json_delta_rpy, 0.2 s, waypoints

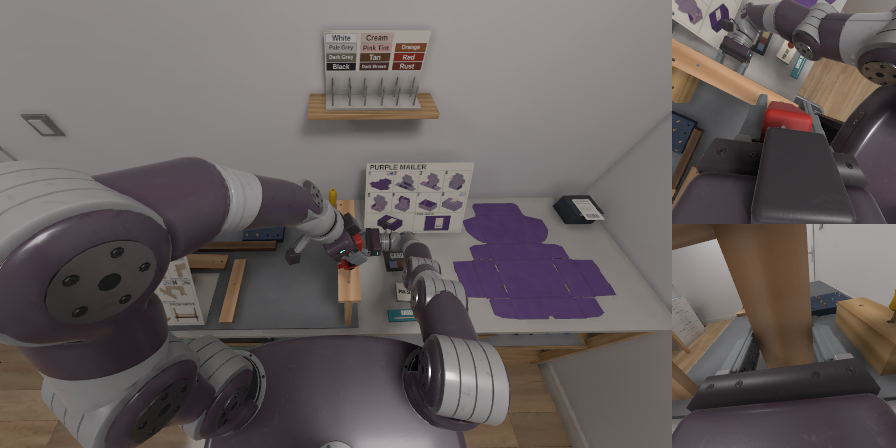R 531 -52 123, 1 100 -1, 100 -1 0, 70. L 320 -53 421, 14 -46 -87, -95 -30 0, 46. Base. Head -1 53. Camera 18 -3 921, 60 -1 -80, -2 -100 0

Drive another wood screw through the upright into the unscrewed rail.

{"right": {"position": {"x": -0.2, "y": 0.0, "z": 0.8}, "rotation": {"roll": 0.2, "pitch": 0.1, "yaw": 0.0}, "grip": 0.63}, "left": {"position": {"x": 0.3, "y": 0.4, "z": -1.2}, "grip": 0.38}, "base": {"forward": 0.1, "left": 0.0, "turn_left": 0.0}}
